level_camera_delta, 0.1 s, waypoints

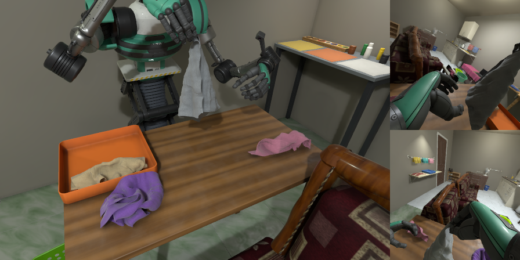R -10 140 648, 53 84 7, 45 -21 -87, 0, tips 13 40 125, 22 51 126, 3 50 126, -12 47 122, -27 49 109. L 154 327 731, -84 40 -36, -33 14 93, 39, tips 15 -20 124, 21 -73 125, 4 -73 125, -13 -74 122, -28 -76 109. Base. Camera 541, 0 56 83, 100 -1 0

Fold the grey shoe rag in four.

R504497502499501501500t502517494i499490496m501495498r500500500l500501500 L487521497498497508499t500500500i500500500m500500500r500500500l500500500 B500500500
